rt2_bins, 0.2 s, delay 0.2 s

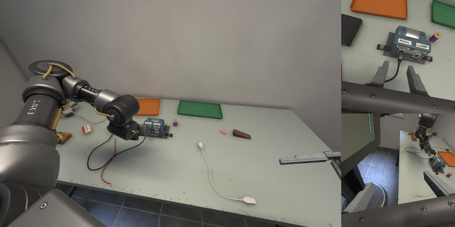R 340 -143 297, -20 86 -46, 85 39 36, 110. L 492 375 110, 64 19 -74, 29 -96 1, 41. Base. Camera 128 38 576, 72 35 -60, 44 -90 0

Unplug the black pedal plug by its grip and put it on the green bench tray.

0 128 128 128 128 128 128 0 140 130 114 130 129 126 188 128 128 128
